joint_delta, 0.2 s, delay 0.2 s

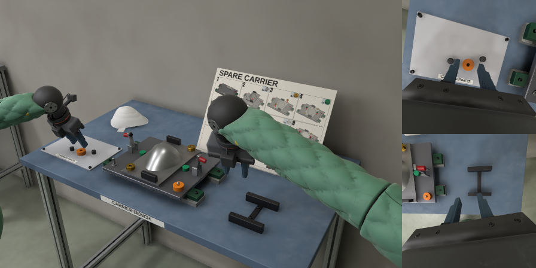R joints 105 40 -86 115 -94 86 62, 732 -62 175, 38 10 -92, 25 -97 0, 37. L joints 89 81 -80 110 -101 78 34, 735 564 54, 41 3 -91, 6 -100 0, 42. Torso joints 473. Base. Camera 12 -466 726, 72 51 -48, 57 -82 -1

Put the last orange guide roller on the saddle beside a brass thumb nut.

L492502497503492490504500
